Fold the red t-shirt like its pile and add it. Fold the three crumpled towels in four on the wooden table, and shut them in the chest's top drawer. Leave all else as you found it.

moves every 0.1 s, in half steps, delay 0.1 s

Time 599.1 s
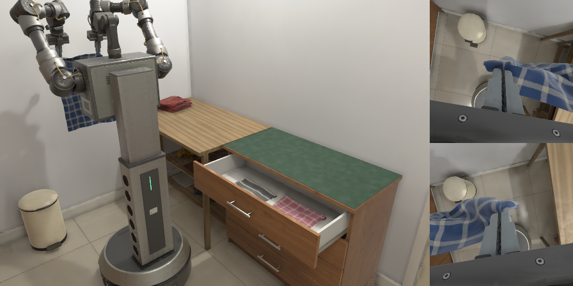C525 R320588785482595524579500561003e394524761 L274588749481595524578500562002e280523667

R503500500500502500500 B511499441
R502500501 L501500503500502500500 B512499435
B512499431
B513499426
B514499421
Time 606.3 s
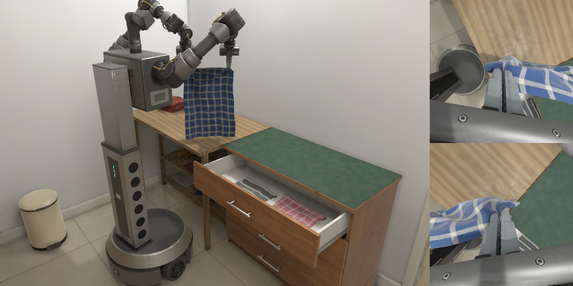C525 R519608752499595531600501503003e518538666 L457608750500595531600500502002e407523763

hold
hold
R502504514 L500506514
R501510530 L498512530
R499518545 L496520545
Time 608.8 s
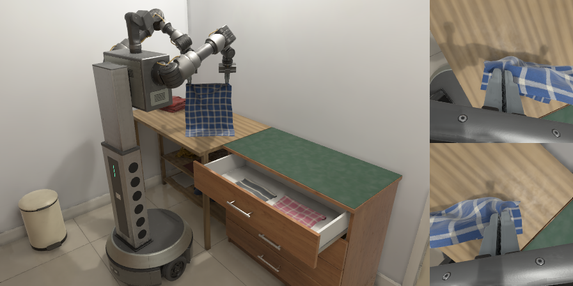C525 R518645801499595530600500503003e511561717 L456645799499595531600500503002e410544799

R500542544 L493544545
R502542542 L496544545
R503542544 L494544547
R503542544 L496544545
R502542542 L495544544
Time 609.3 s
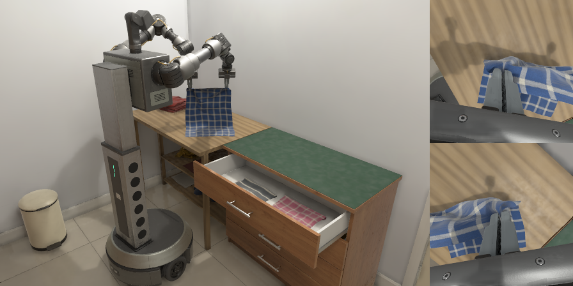C525 R517656812499595530600501503003e505572728 L455656810499595531600500503002e410552806

R502542542 L495544544e498546535
R502542542 L495544544e493548537
R502544542 L495546544e493552537
R503544541500502497500 L493544542e491552534
R503534533 L493536537e492542527
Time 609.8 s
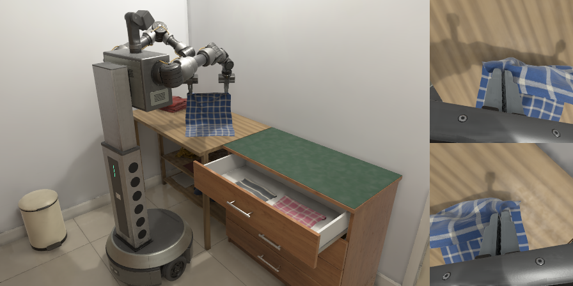C525 R517667822499595530600501503003e495587739 L455667820499595530600500503002e409563814

R501522524 L494526525
R502506514 L494512514
hold
hold
R503500500501500499500
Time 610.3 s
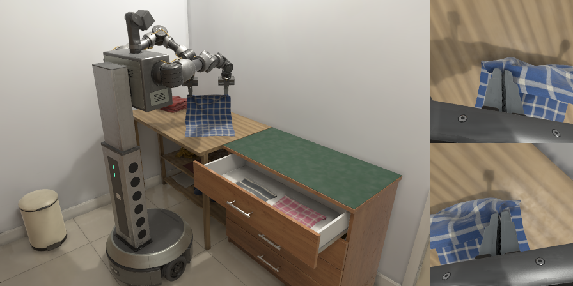C525 R517671826499595530600500502003e486598745 L455671824499595531600500502002e408569818

R503500500 L496502504
hold
hold
hold
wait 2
R505502487 L497506489
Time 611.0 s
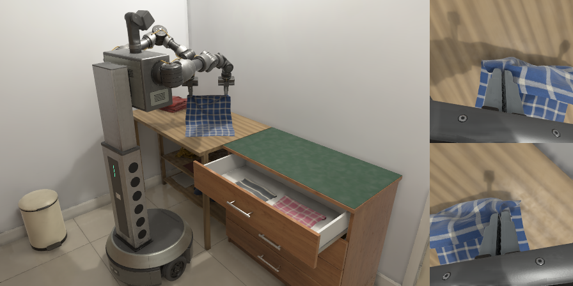C525 R517671826499595531600500503003e487598745 L455671824499595531600500502002e408569818

R504508472 L498510474
R504512458 L498516460
R501516449e571478455 L500520453
R502518446 L500524448
R500520448 L500526450
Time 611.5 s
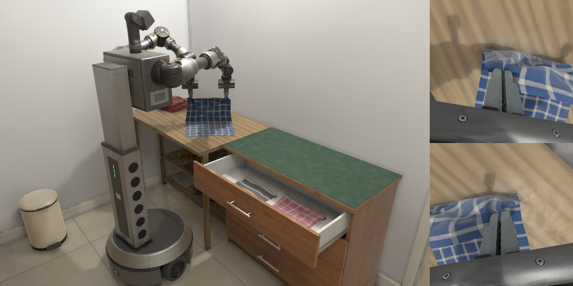C525 R517675817500595531600500502003e498592738 L456675816499595531600500502002e412571816

R500522450 L500528450
R500522450 L499528452
R500524450 L499528452
R501528449500502500500 L499530452
R501532452 L500532453
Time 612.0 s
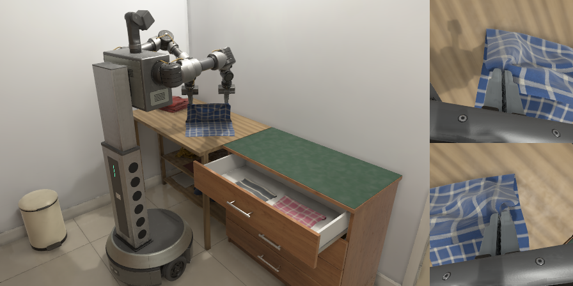C525 R517681804500595531600499502003e512591726 L456682803499595531600500502002e419576811

R501532452 L501532455500502500500
R501532455 L500534456
R501534455 L500534456
R501538455 L498536458
R503538456 L500538459e526528470
